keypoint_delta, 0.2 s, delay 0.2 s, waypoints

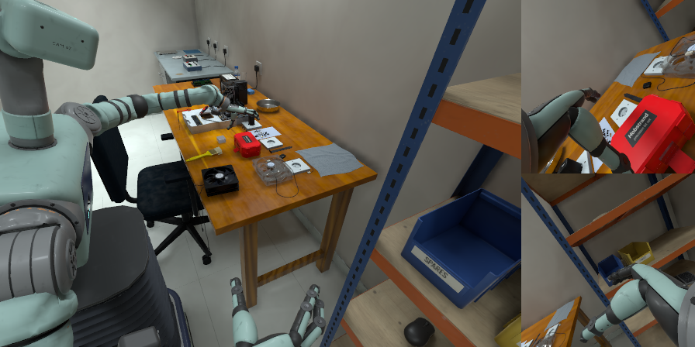R 21 302 164, 12 23 97, 99 0 -13, 81, tips 13 -10 103, 18 89 104, 3 90 105. L -69 492 1034, 27 96 1, -95 26 -19, 81, tips 13 31 89, 18 -110 90, 3 -111 91. Camera 1352, 1 59 81, 100 -1 0

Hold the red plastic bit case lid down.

R500500500 L499506497t499500500i500501501m500500500
